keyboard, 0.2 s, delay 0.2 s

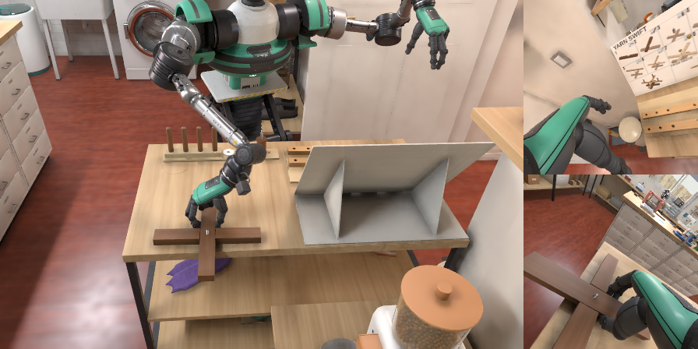R -113 741 761, 0 100 -8, -100 0 -5, 30, tips 15 25 124, 23 70 125, 6 70 125, -10 43 56, -22 41 51. L 484 458 1187, 0 100 0, -42 0 91, 96, tips 15 12 123, 23 -106 124, 6 -106 125, -10 -40 66, -22 -39 60. Base. Camera 757, 2 61 80, 100 -3 0

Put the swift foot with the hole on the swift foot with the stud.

R> a2 r1 w15 x15
